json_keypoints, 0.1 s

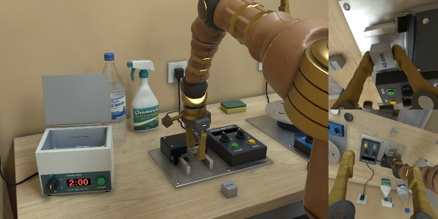R 429 45 1360, 0 0 -100, 0 100 0, 100. L 550 146 969, 0 -7 -100, 100 8 -1, 34. Camera -228 579 1483, 85 -36 -39, -39 -92 0
{"right": {"points": [428.9, 45.2, 1479.9, 428.8, -15.2, 1360.1, 428.7, 104.8, 1359.7]}, "left": {"points": [550.1, 154.5, 1088.5, 577.0, 148.1, 968.6, 523.3, 143.9, 968.9]}}

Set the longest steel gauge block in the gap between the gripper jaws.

{"right": {"points": [428.8, 45.2, 1479.9, 428.8, -15.2, 1360.1, 428.7, 104.8, 1359.8]}, "left": {"points": [550.7, 155.3, 1064.1, 572.6, 148.6, 944.4, 529.7, 145.1, 944.4]}}
